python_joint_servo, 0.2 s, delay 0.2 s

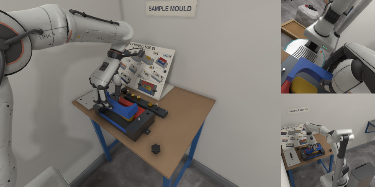R joints -15 24 83 -44 139 142, 491 128 138, 0 -1 -100, -100 1 0, 26, tips 21 41 176, 35 88 179, 10 90 178, -14 61 79, -31 59 72. Torso joints 386. Base. Camera 226 -292 525, 60 54 -59, 64 -77 -6
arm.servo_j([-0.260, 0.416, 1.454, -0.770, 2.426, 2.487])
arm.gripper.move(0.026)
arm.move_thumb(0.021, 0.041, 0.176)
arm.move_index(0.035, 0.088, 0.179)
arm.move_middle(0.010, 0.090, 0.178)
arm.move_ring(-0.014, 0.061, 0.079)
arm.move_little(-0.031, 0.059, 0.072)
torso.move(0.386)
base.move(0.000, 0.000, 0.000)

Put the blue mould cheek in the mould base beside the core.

arm.servo_j([-0.259, 0.415, 1.502, -0.684, 2.343, 2.565])
arm.gripper.move(0.012)
arm.move_thumb(0.026, 0.073, 0.165)
arm.move_index(0.031, 0.071, 0.173)
arm.move_middle(0.008, 0.075, 0.172)
arm.move_ring(-0.015, 0.061, 0.079)
